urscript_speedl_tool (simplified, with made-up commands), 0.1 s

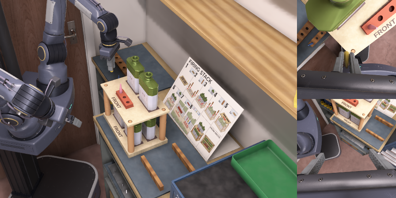R -275 860 847, 21 84 50, 93 0 -38, 110. L -154 985 1300, 1 100 0, -33 1 -94, 13. Base. Camera 1300, 1 67 74, 100 -1 0

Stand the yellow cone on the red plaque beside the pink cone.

right: speedl(in_tool([-0.004, 0.003, -0.001, 0.00, 0.00, 0.00]), a=5)
right: rq_move(0)
left: speedl(in_tool([0.149, 0.158, -0.103, -0.04, -0.02, 0.38]), a=5)
left: rq_move(228)
set_base([0.000, 0.000, 0.00])
